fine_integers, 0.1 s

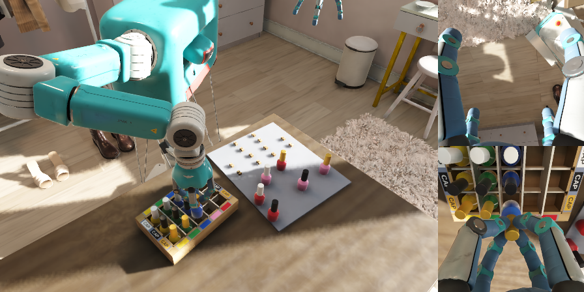R 315 -514 118, 1 0 -100, 94 33 1, 10, tips 0 -11 123, 12 0 123, 0 13 123, -12 0 123. L 476 194 302, 0 0 -100, 0 -100 0, 126, tips 0 73 123, 73 0 123, 0 -73 123, -73 0 123. Base. Camera 518 -907 692, -25 69 -68, 94 33 -1
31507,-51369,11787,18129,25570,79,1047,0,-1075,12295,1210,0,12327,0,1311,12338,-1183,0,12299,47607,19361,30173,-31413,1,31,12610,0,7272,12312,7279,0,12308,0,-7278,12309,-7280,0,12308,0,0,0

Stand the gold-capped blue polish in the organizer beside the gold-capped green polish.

31427,-51418,10956,18130,25553,307,0,0,53,11640,-535,0,11363,0,-456,11363,383,0,11351,47589,19357,30182,-31410,1,18,12610,0,7273,12311,7279,0,12308,0,-7278,12309,-7280,0,12308,3,-4,5
